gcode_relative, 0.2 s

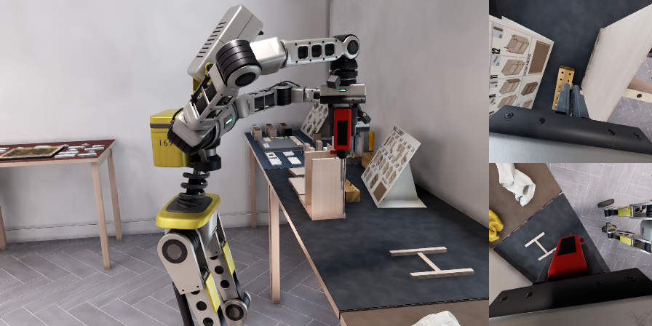R 459 -201 1221, 1 0 -100, -100 8 -1, 42. L 525 416 1031, 0 0 -100, -96 -28 -1, 6. Base. Camera 420 -1331 1432, -19 95 -25, 98 18 -3

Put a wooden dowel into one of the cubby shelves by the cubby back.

T1 G91 G1 X0.0 Y0.0 Z0.0 A0.0 B0.0 C0.0 S32.0
T2 G91 G1 X-12.5 Y-29.6 Z33.3 A0.0 B0.0 C0.0 S0.1
